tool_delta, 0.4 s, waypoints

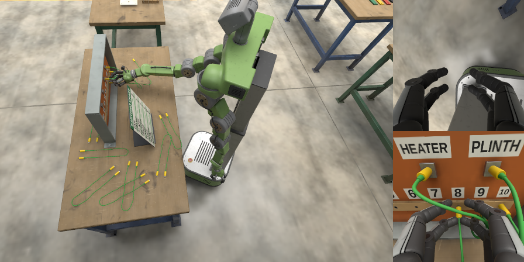R -497 1171 1048, -94 32 -15, -16 0 99, 22, tips 18 -19 147, 18 19 146, -18 10 142, -18 -8 142. L 309 1621 494, 21 96 -21, -90 27 35, 40, tips 18 28 147, 18 -28 147, -18 -28 147, -18 28 147. Base. Camera 2112, 7 87 49, 100 -8 0

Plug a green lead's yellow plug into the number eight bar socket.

R504499501500502500503t500497500i500503500m500503501r500496501 L500500500500500500501t500500500i500500500m500500500r500500500
